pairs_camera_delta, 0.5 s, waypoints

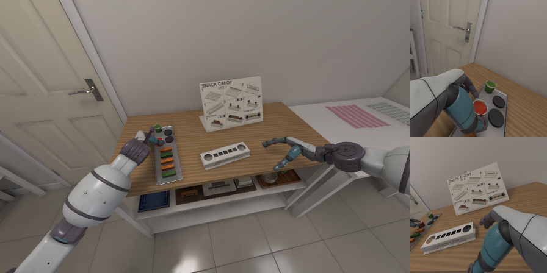R 312 87 646, -77 48 43, -1 -68 73, 119, tips 21 -14 152, 30 128 154, 6 130 155. L -269 17 765, 38 10 92, 85 37 -38, 36, tips 22 -19 153, 21 -97 155, 8 -54 93. Camera 1390, 0 -73 -68

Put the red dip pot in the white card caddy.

R: position x=+0 y=+0 z=+0 thumb thumb_x=+0 thumb_y=+0 thumb_z=+0 index index_x=+0 index_y=+1 index_z=+0 middle middle_x=+0 middle_y=+0 middle_z=+0 | L: position x=+0 y=+0 z=+0 grip=-12 thumb thumb_x=+0 thumb_y=-5 thumb_z=+0 index index_x=+0 index_y=+5 index_z=+0 middle middle_x=+0 middle_y=+0 middle_z=+0
